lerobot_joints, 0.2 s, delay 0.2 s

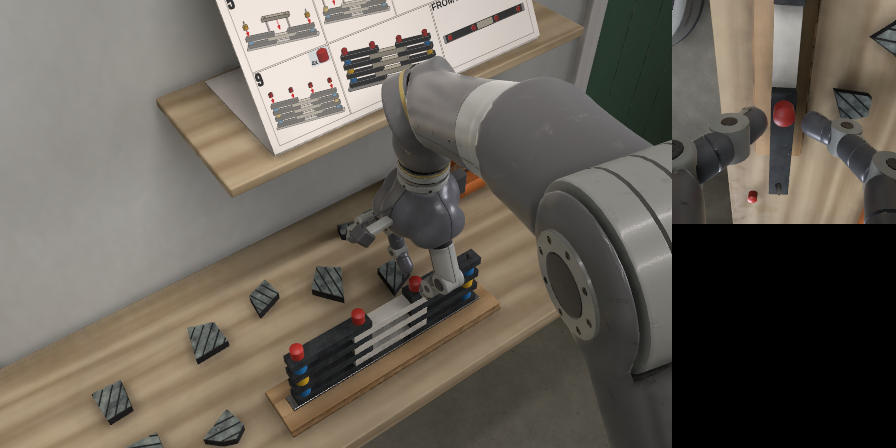R joints -20 28 -16 93 -10 70 -41, 631 84 143, 2 1 -100, 92 40 2, 26, tips 0 -25 175, 30 107 170, 0 24 177, -30 105 171. Torso joints 630. Base. Camera 64 249 847, 69 -7 -72, -17 -98 -6
{"j1.pos": -20.1, "j2.pos": 27.9, "j3.pos": -15.7, "j4.pos": 93.0, "j5.pos": -10.3, "j6.pos": 69.6, "j7.pos": -41.1, "grip.pos": 17, "thumb_x.pos": 0.0, "thumb_y.pos": -25.3, "thumb_z.pos": 175.2, "index_x.pos": 30.3, "index_y.pos": 107.2, "index_z.pos": 170.1, "middle_x.pos": 0.0, "middle_y.pos": 23.8, "middle_z.pos": 177.1, "ring_x.pos": -30.3, "ring_y.pos": 105.2, "ring_z.pos": 171.0, "t1.pos": 630.4, "forward.pos": 0.0, "left.pos": 0.0, "turn_left.pos": 0.0}

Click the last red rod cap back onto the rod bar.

{"j1.pos": -13.7, "j2.pos": 28.1, "j3.pos": -16.4, "j4.pos": 89.3, "j5.pos": -11.6, "j6.pos": 74.0, "j7.pos": -49.1, "grip.pos": 19, "thumb_x.pos": 0.0, "thumb_y.pos": -27.5, "thumb_z.pos": 176.2, "index_x.pos": 30.3, "index_y.pos": 124.1, "index_z.pos": 158.1, "middle_x.pos": 0.0, "middle_y.pos": 25.3, "middle_z.pos": 178.0, "ring_x.pos": -30.3, "ring_y.pos": 124.1, "ring_z.pos": 157.4, "t1.pos": 630.4, "forward.pos": -0.1, "left.pos": 0.0, "turn_left.pos": 0.0}
